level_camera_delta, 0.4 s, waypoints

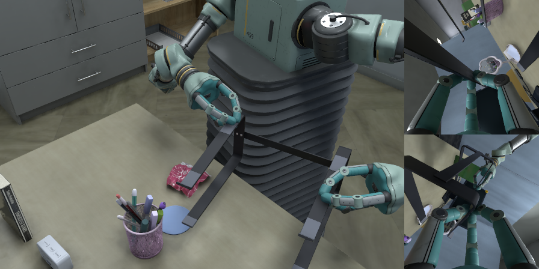R 71 530 710, 61 19 -77, 5 -98 -20, 1, tips 0 -12 146, 6 3 146, -5 4 146. L 232 542 494, -99 10 -11, 10 99 9, 0, tips 0 10 146, 5 -4 145, -5 -4 145. Camera 803, 0 63 78, 100 -1 0

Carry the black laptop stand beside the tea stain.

R451406527500501500526t500523485i471484474m527483475 L451406525499501501528t500475484i473517475m526516476
